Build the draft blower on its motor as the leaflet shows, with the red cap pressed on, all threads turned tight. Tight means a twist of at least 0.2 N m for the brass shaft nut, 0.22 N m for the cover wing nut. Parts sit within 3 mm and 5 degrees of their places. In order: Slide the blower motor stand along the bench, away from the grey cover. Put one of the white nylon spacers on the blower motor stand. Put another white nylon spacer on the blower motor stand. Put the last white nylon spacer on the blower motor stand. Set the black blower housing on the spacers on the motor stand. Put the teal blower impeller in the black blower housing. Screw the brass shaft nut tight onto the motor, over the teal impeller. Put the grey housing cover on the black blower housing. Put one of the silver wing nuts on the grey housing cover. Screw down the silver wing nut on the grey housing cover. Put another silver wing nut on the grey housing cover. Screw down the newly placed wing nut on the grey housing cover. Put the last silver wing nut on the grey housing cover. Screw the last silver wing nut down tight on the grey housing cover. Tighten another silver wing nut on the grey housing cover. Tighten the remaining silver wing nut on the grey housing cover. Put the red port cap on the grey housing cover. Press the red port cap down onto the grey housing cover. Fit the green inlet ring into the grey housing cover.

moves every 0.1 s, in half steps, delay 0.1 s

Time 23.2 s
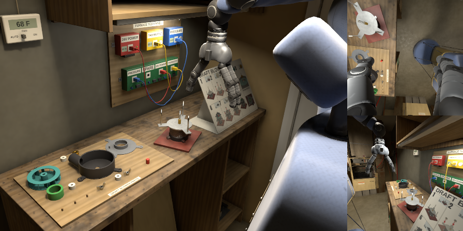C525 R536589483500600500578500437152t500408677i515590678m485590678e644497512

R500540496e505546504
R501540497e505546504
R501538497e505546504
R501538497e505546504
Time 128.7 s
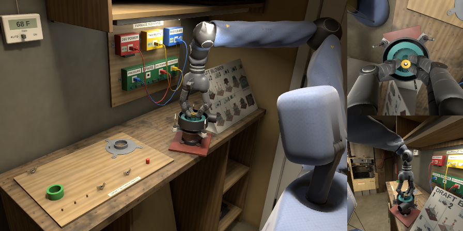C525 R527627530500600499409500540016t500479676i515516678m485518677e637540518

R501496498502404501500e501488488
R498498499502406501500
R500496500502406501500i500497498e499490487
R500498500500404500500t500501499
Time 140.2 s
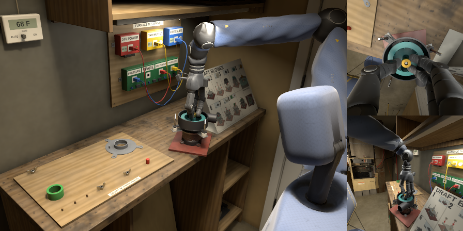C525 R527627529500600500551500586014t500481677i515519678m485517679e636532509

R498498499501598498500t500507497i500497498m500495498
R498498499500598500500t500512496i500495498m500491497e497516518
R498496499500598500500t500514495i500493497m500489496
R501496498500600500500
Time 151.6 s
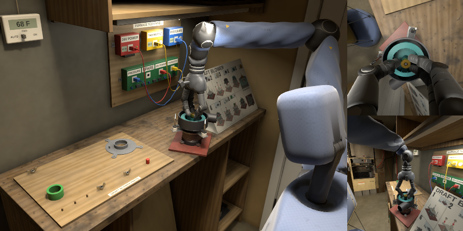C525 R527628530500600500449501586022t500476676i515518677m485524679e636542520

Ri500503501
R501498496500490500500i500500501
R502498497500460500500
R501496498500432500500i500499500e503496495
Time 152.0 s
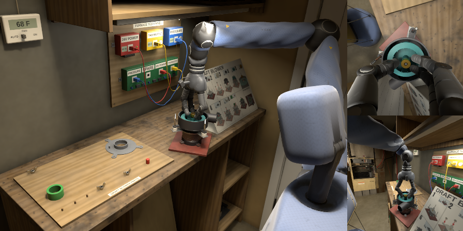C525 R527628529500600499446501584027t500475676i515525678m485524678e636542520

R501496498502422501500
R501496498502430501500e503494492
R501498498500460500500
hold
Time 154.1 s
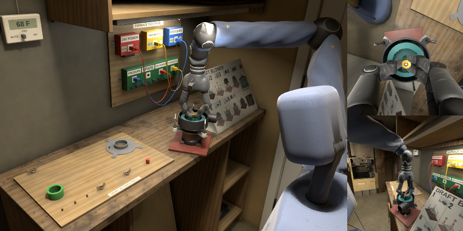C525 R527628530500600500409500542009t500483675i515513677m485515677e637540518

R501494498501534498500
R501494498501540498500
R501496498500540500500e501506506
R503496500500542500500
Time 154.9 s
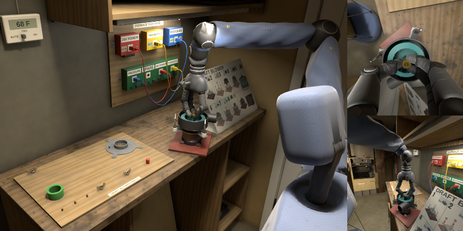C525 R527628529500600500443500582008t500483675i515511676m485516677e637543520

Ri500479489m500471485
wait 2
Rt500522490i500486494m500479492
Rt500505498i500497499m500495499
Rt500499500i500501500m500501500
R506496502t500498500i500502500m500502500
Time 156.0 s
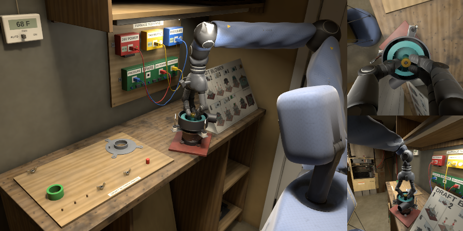C525 R528628530500600500448500586020t500478675i515519677m485521677e637542520

Rt500498502i500506501
Rt500500501i500503501m500501500
Ri500500501
hold
hold
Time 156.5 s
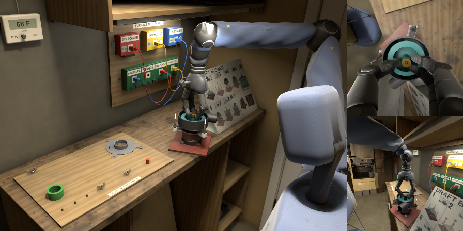C525 R528628530500600500448500586026t500475676i515525678m485523678e637542520

R500474497t500494500i500505500m500507500e499484484
R500452497t500485500i500514500m500515500e498468469
R497450490501498498500t500480500i500520500m500520500e495468469
R492462484501494498500e490476476
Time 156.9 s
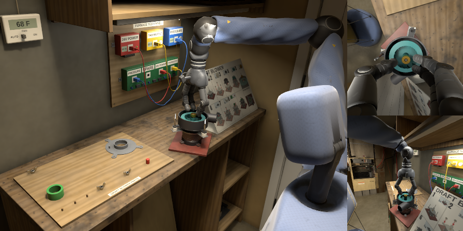C525 R528622530500600500448500586044t500466677i515532678m485532678e637538516

R477472471500482500500m500509500e480480480
R461478452500468500500e470480481
R449484437500454500500e461480482
R444490430502446501500e459480485
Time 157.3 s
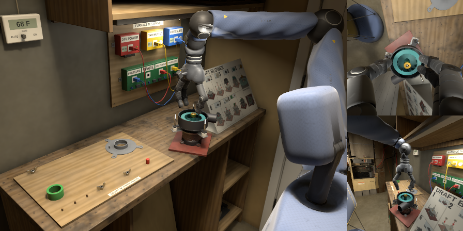C525 R521617522501600500434500575067t500455676i515544678m485544678e632533510

R442500429499438502500e457484489
R441508431499432502500e457488491
R445518439499432502500e457494494
R448522446499434502500e460498498
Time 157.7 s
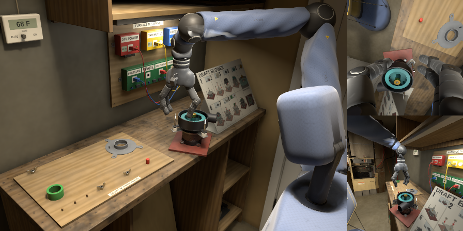C525 R509618508500600500407500537067t500455676i515544678m485544678e622528506

R452530453498436503500e460502504
R454534462498438503500e463504508
R455538473500440503500e461512514
R457544481500440503500e457532536
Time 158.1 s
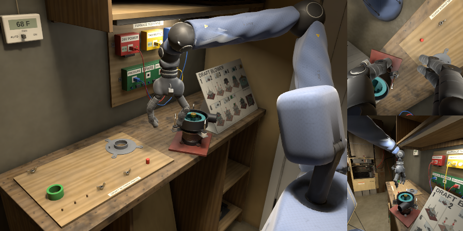C525 R499625499500600500401500490067t500455676i515544678m485544678e612526505

R459548493500440503500e456534537
R456548503499438502500e457524523
R453544511500436503500e451528527
R451540517500436503500e451538534
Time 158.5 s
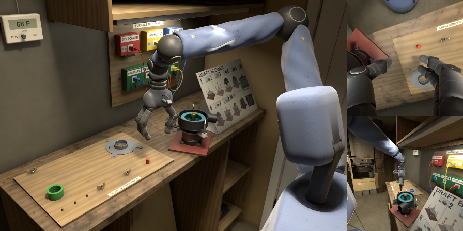C525 R489635499499600499416499446067t500455676i515544678m485544678e602531509

R450536526500440503500e450528521
R446530528500442503500e450514504
R444520526502444504500e448512500
R441514527502446504500e445526512
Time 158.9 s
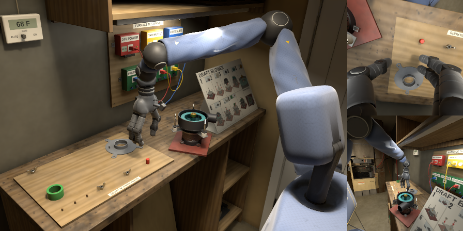C525 R477643504499600498448498415067t500455676i515544678m485544678e590536512

R440508529503450502500e442524505
R436502528502452501500e441512490
R435496522502456501500e440502477
R436492521502462504500e443510486
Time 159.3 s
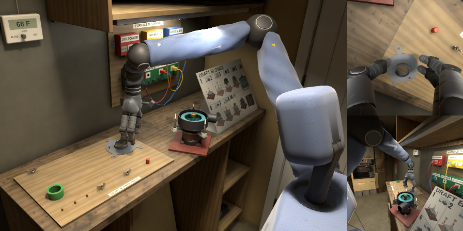C525 R464645511499600498483498402067t500455676i515544678m485544678e578539512

R446490518502470504500e450522501
R458490514502478501500e458520500
R477492505502488501500
R491494499
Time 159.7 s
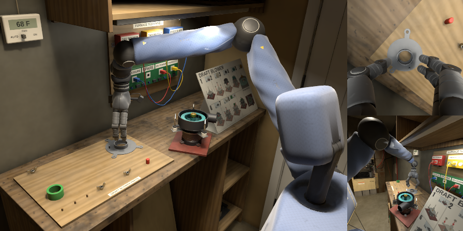C525 R453644515498600498504498400067t500455676i515544678m485544678e567542509

hold
hold
R500516497
R501532496
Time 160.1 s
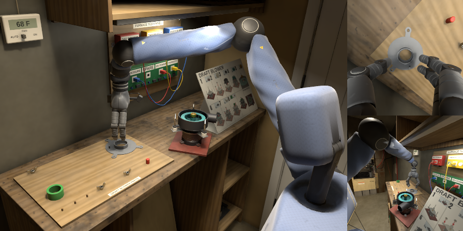C525 R452644515498600498504498400067t500455676i515544678m485544678e566542509

R501542496
R502542497
R502538497
R500526497
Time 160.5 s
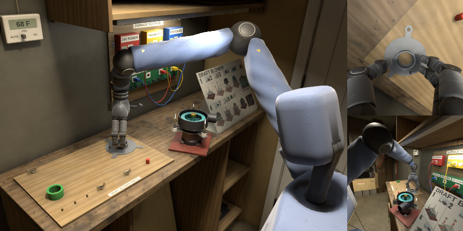C525 R453653515498600498504498400067t500455676i515544678m485544678e565546513

R500514497
hold
hold
Rt500508500i500491500m500492500
Rt500512500i500488500m500488500
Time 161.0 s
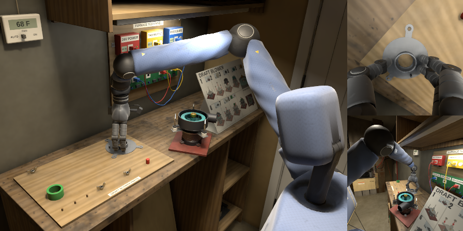C525 R453656515498600498504499400067t500454676i515545678m485544678e565548514

Rt500512500i500488500m500488500
Rt500503500i500497500m500497500
Rt500507498i500495498m500494498
Rt500513496i500491497m500490497
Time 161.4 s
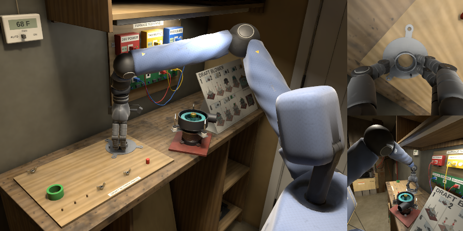C525 R453656515498600499504499400051t500462677i515536678m485536678e565548514

R500492497t500514496m500489497
R501476496t500515497i500489498m500488498e501490491
R509464484500504500500e510482490
R522462466500508500500e519482494
R538464444500512500500e533484499
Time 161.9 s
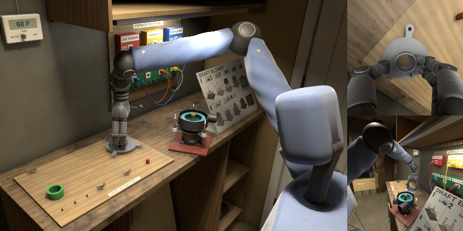C525 R453652514498600498503498400049t500464676i515535678m485536678e566545513

R554458421500518500500e546480501
R566454412501522498500e553478501
R570450420501526498500e554480500
R569452431498526499500e554482500
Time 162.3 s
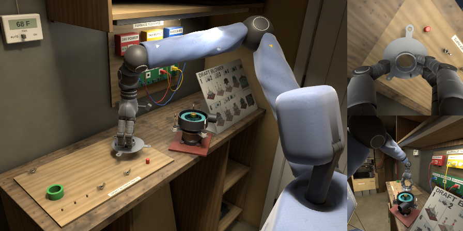C525 R464644499497600500490499400049t500464676i515535678m485536678e577540512

R566452446497526498500e552484500
R561452460497524498500e547484499
R561452470500524497500e552480493
R560450481500524497500e560466474
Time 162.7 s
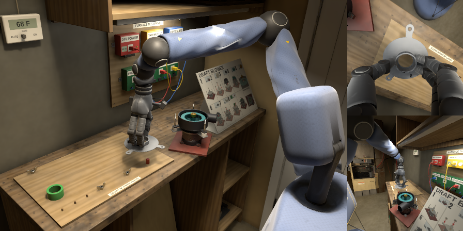C525 R478634488497600500471499404049t500464676i515535678m485536678e589536512

R561450494500524497500e566466473
R559450507498522499500e562480485
R555454520498522499500
R553460533501522498500
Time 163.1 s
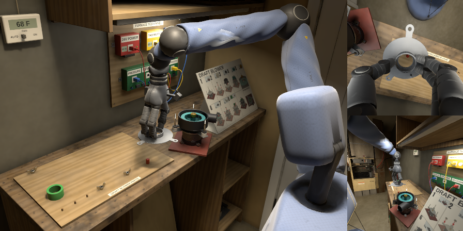C525 R491624486497600501455499411049t500464676i515535678m485536678e603529507

R551462542501524498500
R550464551501524498500e552494496
R549472559501524498500e553480474
R548476567501526498500e551484477
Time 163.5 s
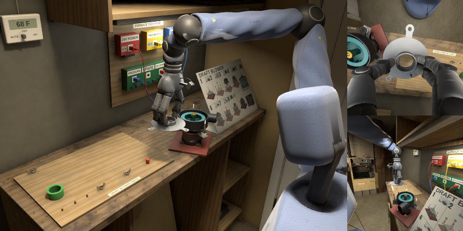C525 R503616496497600501440499420049t500464676i515535678m485536678e616529508

R549482572501526498500e545500495
R547490578501524498500e537510510
R546500580503522500500e534516514
R544506576503520500500e533518519
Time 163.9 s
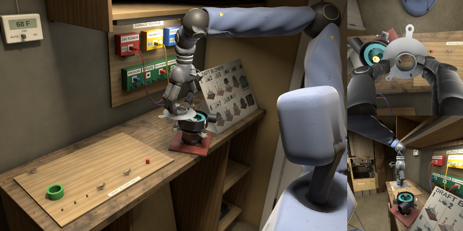C525 R513613512498600501426499432049t500464676i515535678m485536678e626528506

R544512573503516500500e529520521
R538516564503514500500
R532518552503510500500
R519512531501506498500
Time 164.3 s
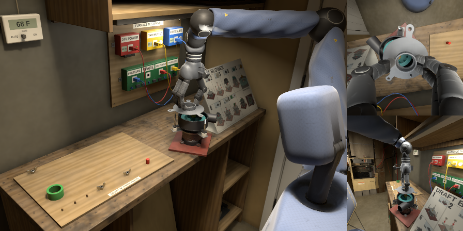C525 R522616528498600501418499443049t500464676i515535678m485536678e634532510

R508504513
hold
R501496496503500500500
hold
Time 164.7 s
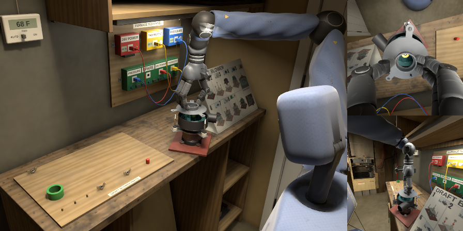C525 R525618533499600502416500445049t500464676i515535678m485536678e635534512

hold
R506500492
R512502484502498501500
R513504482
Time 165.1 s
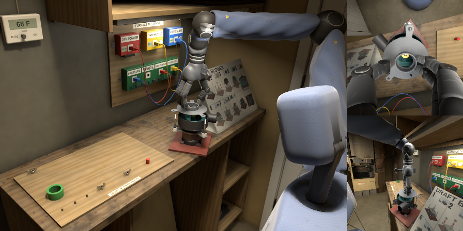C525 R526618532499600502416500445049t500464676i515535678m485536678e636534511

R510506485
R503510492e510508507
R501514496e507510507
R500516497e505512511
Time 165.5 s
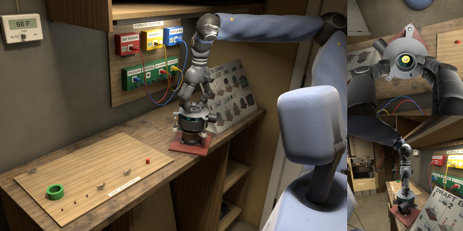C525 R528620530498600503417500444049t500464676i515535678m485536678e639535512

R500516497499500502500e505514513
R500510497
hold
hold
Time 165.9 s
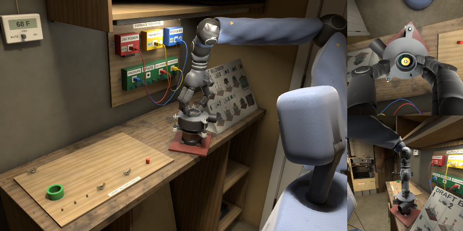C525 R527624530497600503417499444049t500464676i515535678m485536678e640537514

hold
Rt500507498i500495499m500494499
Rt500499500i500499500m500499500
Rt500498500i500502500m500502500
Rt500498500i500503500m500503500
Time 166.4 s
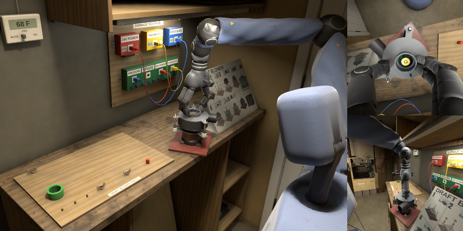C525 R527624530497600503417499444051t500462677i515535678m485536678e640537514

Rt500497500i500504500m500504500
Rt500496500i500505500m500504500
hold
hold
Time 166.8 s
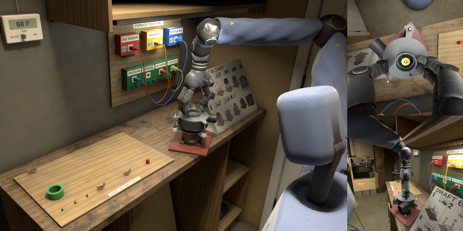C525 R527624530497600503417499444059t500458677i515540678m485540678e640537514

R500492497
R501480496
R501472496
R500472497
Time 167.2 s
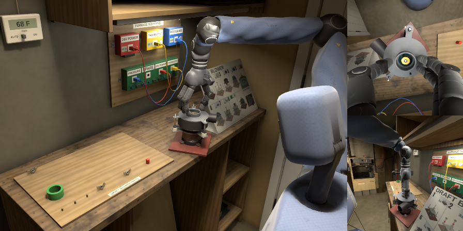C525 R528622530497600502417499444061t500457676i515541678m485541678e640537513

R501480498
R501488498
hold
hold
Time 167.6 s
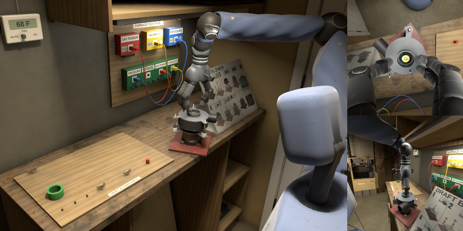C525 R528619530497600502417499444061t500457676i515541678m485541678e639535512

hold
R484496478t500508500i500492500m500491500
R464492457502500501500t500502500i500499500m500498500e473488493
R440490430t500507499i500495499m500495499e455480487
R424490411503502502500t500505500i500495500m500495500e442480488
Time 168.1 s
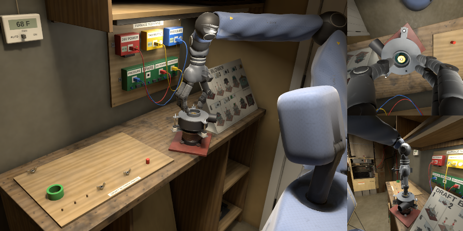C525 R524618526497600503417499444053t500462677i515538678m485537678e636534511

R414496404504502505500i500495500m500495500e435484491
R414502407504502505500t500504500i500496500m500496500e433488494
R418516412503502507500t500502500i500499500e431496500
R417530416503502507500t500507498i500494499m500494499e430502504
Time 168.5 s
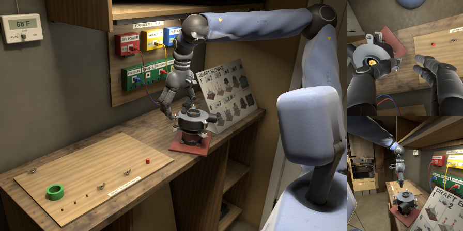C525 R507618507496600506416500445044t500466676i515533678m485533678e622528507

R418546419503500507500t500502500i500499500m500499500e424508507
R416556418503500507500t500507499i500495499m500495499e415512508
R416560418503502507500t500497501i500500501m500501500e409514506
R417560421501502508500e406516501
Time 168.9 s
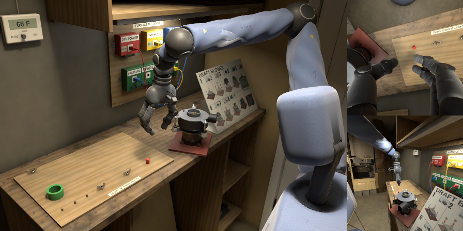C525 R489627490492599509416499446036t500471676i515530677m485529678e603528506

R417560421m500502501e403516495
R423558425501500506500e405518489
R439544441e425516491
R459528458501500506500
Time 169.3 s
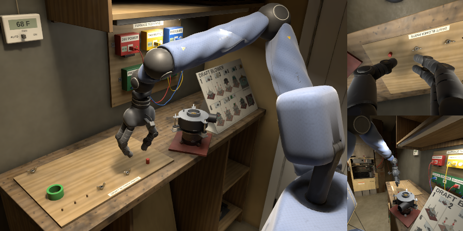C525 R471641473489599511415497447040t500468676i515530678m485531678e581530502

R479510478
hold
hold
R500498497500500500500
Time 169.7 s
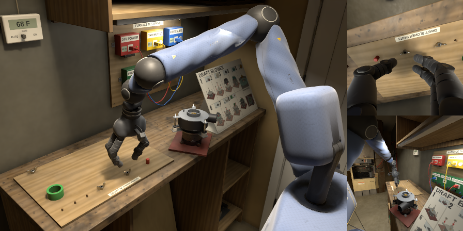C525 R465645468487599512415496447040t500468676i515530678m485531678e575531501

R500502497
R500514497
R500528497
R500536497
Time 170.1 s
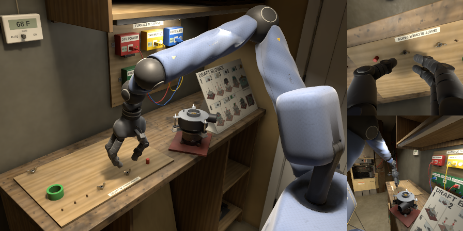C525 R465646468488599512415496447040t500468676i515530678m485531678e574532502

R500538497
R500532497e487514511
R500526497e491510509
R501512496
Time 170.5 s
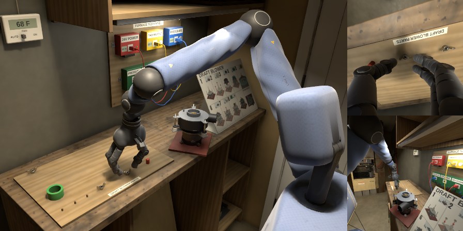C525 R465654468488599511415496447040t500468676i515530678m485531678e571535504

hold
R501498498
hold
hold
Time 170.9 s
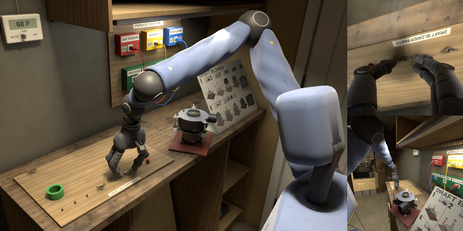C525 R465656468487599512415495447040t500468676i515530678m485531678e570536504

hold
Rt500504500i500494500m500495500
hold
Rt500504500i500494500m500495500
Rt500501500i500499500m500499500
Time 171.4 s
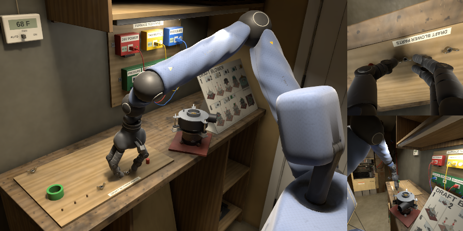C525 R465656468487599512415495447034t500471676i515527678m485527678e570536505

Rt500503499i500497499m500498499
Rt500506498i500495498m500496498
Rt500507498i500493498m500494498
Rm500496499
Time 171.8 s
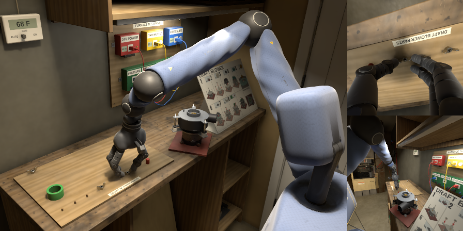C525 R465656468487599511415495447029t500473676i515525678m485524677e570536505

R500490497m500497500
R500474497t500506499i500493498
R507460507i500492498
R520452524m500499500
